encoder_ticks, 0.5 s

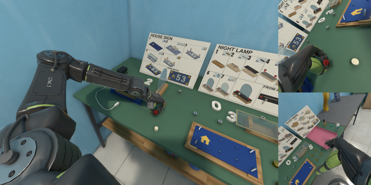R joints 77 115 -36 138 -82 76 -65, 322 -364 1107, 55 52 -65, 47 -84 -27, 96, tips 15 -12 123, 21 106 124, 4 106 125, -13 107 122, -28 104 102. L joints 100 65 -122 113 64 -34 34, 471 247 796, 0 0 -100, -88 48 0, 18, tips 15 -29 124, 24 -61 126, 6 -62 125, -10 -40 65, -21 -39 58. Torso joints 329. Base. Head 39 41. Camera 85 52 1305, 59 47 -66, 63 -78 0
2927,3352,1639,3617,1113,2909,1308,96,15,-12,123,21,106,124,4,106,125,-13,107,122,-28,104,102,3189,2783,664,3333,2777,1660,2431,18,15,-29,124,24,-61,126,6,-62,125,-10,-40,65,-21,-39,58,329,0,0,2048,2490,2518

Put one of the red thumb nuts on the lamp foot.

2928,3354,1634,3620,1111,2905,1308,96,15,-12,123,21,106,124,4,106,125,-13,107,122,-28,104,102,3252,2807,692,3385,2738,1529,2602,2,16,-40,122,23,-54,123,6,-57,123,-10,-40,59,-20,-40,54,330,0,0,2048,2489,2518
